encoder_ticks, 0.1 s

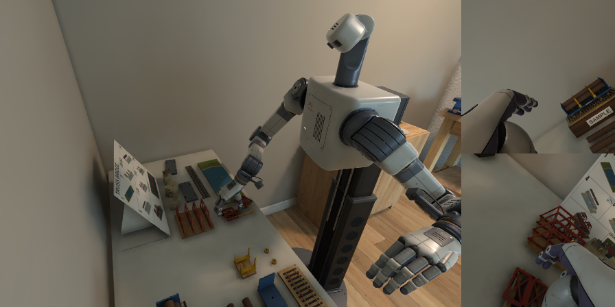R joints 24 28 -65 115 3 -77 57, 430 -34 39, 1 1 -100, 97 23 1, 83, tips 15 -2 125, 24 95 125, 6 96 125, -10 40 66, -21 39 60. L joints -49 6 89 142 94 -56 -25, 210 500 328, 56 14 -82, -79 -21 -58, 96, tips 15 12 123, 21 -106 124, 4 -106 125, -13 -107 122, -28 -104 102. Torso joints 780. Base. Camera 568 729 778, -16 -85 -51, -98 18 1
2324,2367,1310,3354,2085,1177,2702,83,15,-2,125,24,95,125,6,96,125,-10,40,66,-21,39,60,1489,2111,3060,3667,3113,1408,1763,96,15,12,123,21,-106,124,4,-106,125,-13,-107,122,-28,-104,102,780,0,0,2048

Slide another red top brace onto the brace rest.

2327,2418,1309,3408,2127,1193,2661,83,15,-2,125,24,96,125,6,96,125,-10,40,65,-21,39,60,1489,2110,3061,3668,3114,1408,1763,96,15,12,123,21,-106,124,4,-106,125,-13,-107,122,-28,-104,102,780,0,0,2048
